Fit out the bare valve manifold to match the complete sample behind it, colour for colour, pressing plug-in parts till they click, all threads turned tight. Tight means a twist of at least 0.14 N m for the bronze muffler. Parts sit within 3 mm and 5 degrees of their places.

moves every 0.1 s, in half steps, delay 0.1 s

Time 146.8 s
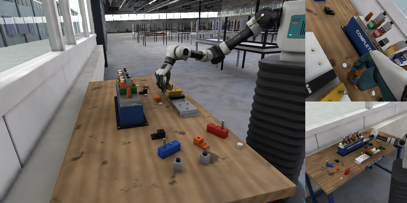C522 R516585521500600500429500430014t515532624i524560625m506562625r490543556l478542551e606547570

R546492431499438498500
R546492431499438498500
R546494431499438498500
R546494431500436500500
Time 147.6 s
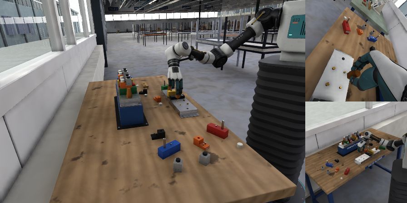C522 R533585494500600500507500400014t515532624i524560625m506562625r490543556l478542551e601549548

R544506438500440500500
R538510444500448500500
R529518459500462500500
R519522476500478500500
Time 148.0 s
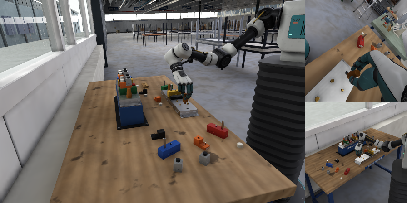C522 R541587481500600500545500410014t517531624i524560625m506561625r490543556l478542551e600547532

R510516490500490500500
hold
R503496500t501521493m500491495
hold
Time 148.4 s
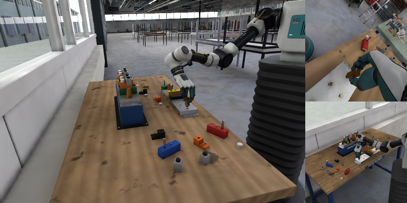C522 R542590479500600500551500414014t517531624i524560625m506561625r490543556l478542551e600545527

hold
R504500499
R506506501502500499500
R506508501
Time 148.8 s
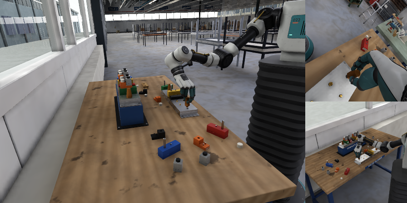C522 R542591479500600500551500414014t516532624i524560625m506561625r490543556l478542551e601546527

R503506500
R502504499
R504506499
R504506499
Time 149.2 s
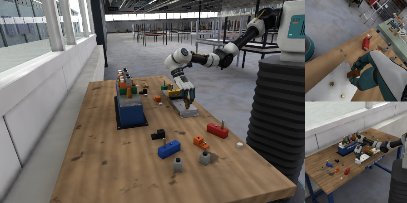C522 R542593479501600501551500414014t516532624i524560625m506561625r490543556l478542551e601545526

R504504499t500520493
R503500500
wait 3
R503496500498500501500
R503496500498506501500
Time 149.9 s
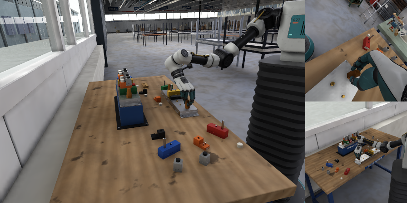C522 R543594479501600501551500414014t516532624i524560625m506561625r490543556l478542551e601546526

R503496500500536503500
R502496499501570502500
R503496500498594501500
R502498499498604501500
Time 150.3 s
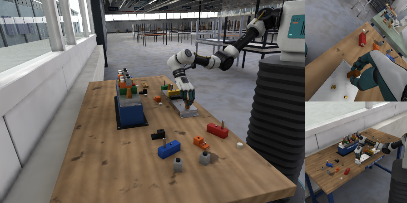C522 R543594479500600501530501405014t515532624i524560625m506562625r490543556l478542551e605552532

R502498499498608501500
R502496499500608500500
R502496499500608500500
R500496500501608502500
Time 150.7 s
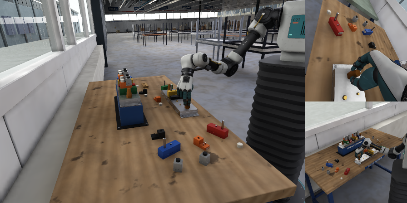C522 R543594479501600500459500409014t514532624i524560625m506562625r490543556l478542551e617564540

R501496502501608502500
R501496502501610502500
R501496502503610500500
R501496502503610500500
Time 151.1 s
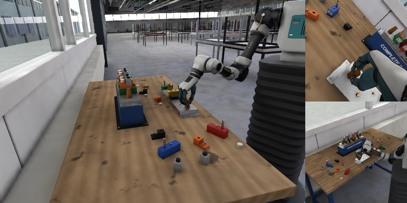C522 R543594479501600499408500460014t514532624i524560625m506562625r490543556l478542551e630569529

R501496502503610500500
R502496503501610502500
R502496503501608502500
R502496503503608500500
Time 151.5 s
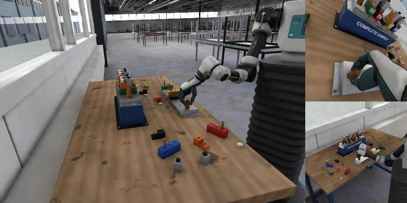C522 R542594479501600499406501533014t514532624i524560625m506562625r490543556l478542551e632565513

R504496502502610499500t503520493
R504496502500608500500
R505494504501580502500
hold
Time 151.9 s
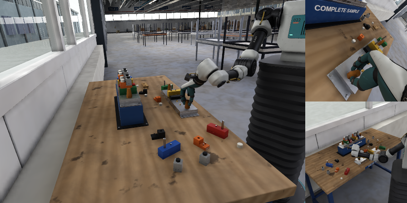C522 R542594479500600499453501588014t515532624i524560625m506562625r490543556l478542551e622553501

R505494504500510500500
hold
hold
R504496502t501514496i498493498m500494498
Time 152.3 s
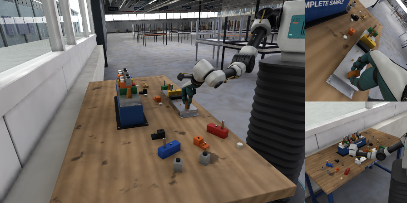C522 R542594479500600500470500595014t516532624i524560625m506561625r490543556l478542551e619548498

Rt500503499i500498499m500499499
Rt500499500i500501500m500502500
R506496501499492498500t500497500i500503500m500504500
R504498499499458498500t499494500i500508500m500507501r500499501l500500501
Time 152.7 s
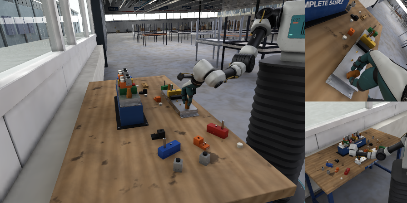C522 R542594479500600500470500595017t516529624i524561625m506562624r490543556l478542551e619548498

R502498499500420500500t499492500i500512500m500508501r500498504l501498503
R503498500500398500500t499494500i500508500r500499503l501497504
R503496500498392501500t500498500r500499506l500499503
R503496500498392501500l500499502
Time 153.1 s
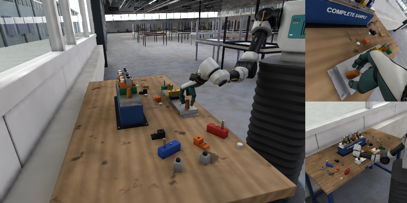C522 R543594479501600500425501567034t515522624i524572626m506570625r490542559l479539554e626558505

R503496500500392503500i500499500l500500502
R503496500500394503500r500500502
R502498499498394501500r500500502l500500502
R502496499500392500500r500500502
